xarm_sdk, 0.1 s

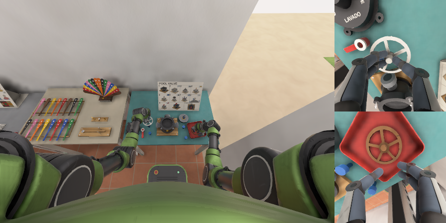R 444 -264 845, 0 -1 -100, -50 -87 1, 31, tips 0 -24 146, 12 24 146, -12 24 147. L 562 181 858, -6 2 -100, 91 -41 -6, 9, tips 0 12 144, 12 -14 147, -12 -15 147. Base. Head 0 60. Camera 102 -1 1819, 50 0 -87, 0 -100 0
right.set_servo_cartesian([443.6, -264.4, 845.5, 179.6, -0.5, -29.9])
right.set_gripper_position(210)
right.move_thumb(0.0, -24.4, 145.7)
right.move_index(11.5, 23.6, 146.3)
right.move_middle(-11.5, 24.1, 146.8)
left.set_servo_cartesian([561.7, 181.0, 857.9, -176.5, 0.0, 65.8])
left.set_gripper_position(63)
left.move_thumb(0.0, 12.1, 144.2)
left.move_index(11.5, -14.1, 147.5)
left.move_middle(-11.5, -14.6, 147.1)
base.move(0.0, 0.0, 0.0)
head.move(-0.1, 60.1)

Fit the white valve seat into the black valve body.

right.set_servo_cartesian([453.3, -257.6, 851.0, 179.6, -0.5, -30.9])
right.set_gripper_position(211)
right.move_thumb(0.0, -25.0, 145.2)
right.move_index(11.5, 23.5, 146.3)
right.move_middle(-11.5, 23.1, 146.8)
left.set_servo_cartesian([559.4, 170.9, 867.3, -176.4, 0.1, 64.3])
left.set_gripper_position(0)
left.move_thumb(0.0, -6.6, 134.5)
left.move_index(11.5, 4.0, 139.5)
left.move_middle(-11.5, 3.3, 139.1)
head.move(-0.2, 60.1)
